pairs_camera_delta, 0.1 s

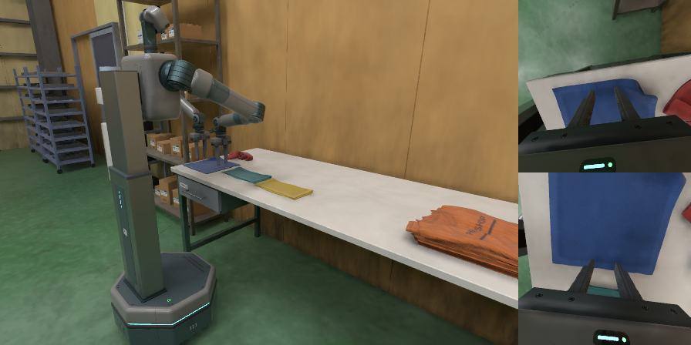R -235 -62 1943, 0 96 29, 72 -21 66, 48. L -398 -111 2101, 0 96 29, 72 -21 67, 46. Base. Camera 1356, -1 -96 -30

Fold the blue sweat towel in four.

R: position x=-1 y=+4 z=+1 rotation rx=+0.1 ry=+0.0 rz=+0.1 | L: position x=-1 y=+4 z=+0 | base forward=+0 left=+0 turn_left=+0.0
